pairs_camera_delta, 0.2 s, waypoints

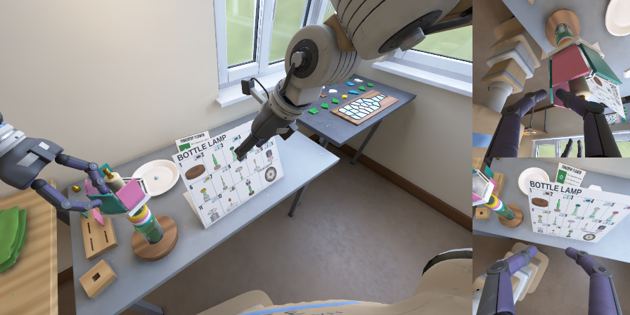R 34 -19 424, -30 43 85, 71 -50 50, 46, tips 0 -31 146, 0 31 147. L -286 79 383, 48 62 62, -3 -69 72, 13, tips 0 15 146, 0 -15 146. Base. Head -20 45. Camera 677, 0 -71 -71

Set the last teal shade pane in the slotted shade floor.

R: position x=+0 y=+0 z=+0 grip=+1 thumb thumb_x=+0 thumb_y=+0 thumb_z=+0 index index_x=+0 index_y=+1 index_z=+0 | L: position x=-1 y=-16 z=-14 grip=+4 thumb thumb_x=+0 thumb_y=+3 thumb_z=+0 index index_x=+0 index_y=-4 index_z=+0 | base forward=+0 left=+0 turn_left=+0.0 | head pan=+0.1 tilt=+0.0
